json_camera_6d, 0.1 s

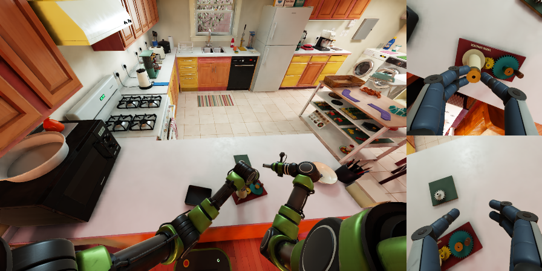R 422 192 843, 6 16 99, 99 13 -8, 54, tips 0 -36 146, 12 35 147, -12 35 147. L 243 292 784, -1 69 72, 89 -32 31, 17, tips 0 18 145, 12 -16 146, -12 -16 146. Base. Camera 1808, 1 -69 -72
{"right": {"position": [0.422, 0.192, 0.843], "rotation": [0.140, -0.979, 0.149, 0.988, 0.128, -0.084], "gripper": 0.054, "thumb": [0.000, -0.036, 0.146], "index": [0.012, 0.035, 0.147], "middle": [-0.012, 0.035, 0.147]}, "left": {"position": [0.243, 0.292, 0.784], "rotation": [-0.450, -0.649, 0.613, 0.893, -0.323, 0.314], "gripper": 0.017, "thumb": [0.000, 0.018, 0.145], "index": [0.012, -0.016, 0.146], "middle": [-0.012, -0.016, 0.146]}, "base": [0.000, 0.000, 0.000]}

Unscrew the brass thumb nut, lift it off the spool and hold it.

{"right": {"position": [0.422, 0.192, 0.843], "rotation": [0.139, -0.979, 0.150, 0.988, 0.128, -0.084], "gripper": 0.055, "thumb": [0.000, -0.036, 0.146], "index": [0.012, 0.035, 0.147], "middle": [-0.012, 0.035, 0.147]}, "left": {"position": [0.242, 0.293, 0.784], "rotation": [0.022, -0.724, 0.689, 1.000, 0.024, -0.007], "gripper": 0.021, "thumb": [0.000, 0.021, 0.145], "index": [0.012, -0.018, 0.146], "middle": [-0.012, -0.019, 0.146]}, "base": [0.000, 0.000, 0.000]}
